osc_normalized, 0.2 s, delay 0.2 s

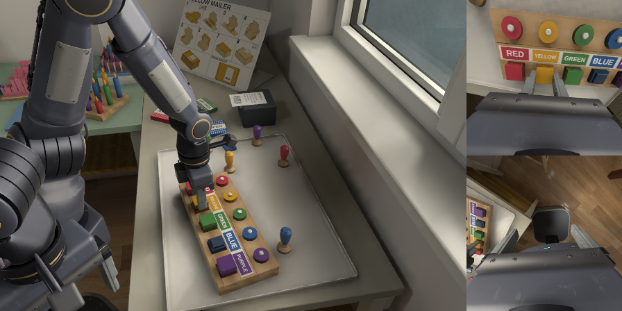R 373 56 251, 0 0 -100, 0 -100 0, 110. L 223 425 64, 0 0 -100, 87 -49 0, 32. Base. Camera 680 20 688, -50 59 -63, 77 64 -2

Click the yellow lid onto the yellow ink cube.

[-0.002, -0.005, 0.001, 0.000, 0.000, 0.000, -1.00, -0.003, -0.006, -0.040, 0.000, 0.000, 0.000, 0.62, 0.000, 0.000, 0.000]
